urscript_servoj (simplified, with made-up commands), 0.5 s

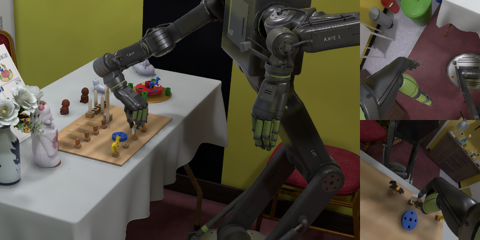R joints 46 25 -60 80 -93 96 81, 385 -95 802, 0 0 -100, -82 58 0, 0, tips 15 34 124, 16 56 126, 6 44 68, -9 40 60, -21 40 55. L joints 65 132 -69 137 101 -77 41, 141 431 1029, -47 -32 -82, -68 -47 57, 96, tips 15 12 123, 21 -106 124, 4 -106 125, -13 -107 122, -28 -104 102. Torso joints 452. Base. Camera 721 1685 1635, -24 -88 -41, -97 24 6
right: servoj([0.8022, 0.4413, -1.0490, 1.3977, -1.6210, 1.6691, 1.4198])
right: rq_move(254)
right: set_thumb([0.015, 0.034, 0.124])
right: set_index([0.016, 0.056, 0.126])
right: set_middle([0.006, 0.044, 0.068])
right: set_ring([-0.009, 0.040, 0.060])
right: set_little([-0.021, 0.040, 0.055])
left: servoj([1.1311, 2.3042, -1.2075, 2.3834, 1.7578, -1.3484, 0.7237])
left: rq_move(0)
left: set_thumb([0.015, 0.012, 0.123])
left: set_index([0.021, -0.106, 0.124])
left: set_middle([0.004, -0.106, 0.125])
left: set_ring([-0.013, -0.107, 0.122])
left: set_little([-0.028, -0.104, 0.102])
set_torso([0.452])
set_base([0.000, 0.000, 0.0000])

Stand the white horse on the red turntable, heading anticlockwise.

right: servoj([0.8327, 0.4599, -1.0305, 1.4585, -1.5863, 1.7069, 1.4774])
right: rq_move(255)
right: set_thumb([0.016, 0.048, 0.119])
right: set_index([0.018, 0.043, 0.121])
right: set_middle([0.006, 0.044, 0.063])
right: set_ring([-0.010, 0.041, 0.057])
right: set_little([-0.021, 0.041, 0.051])
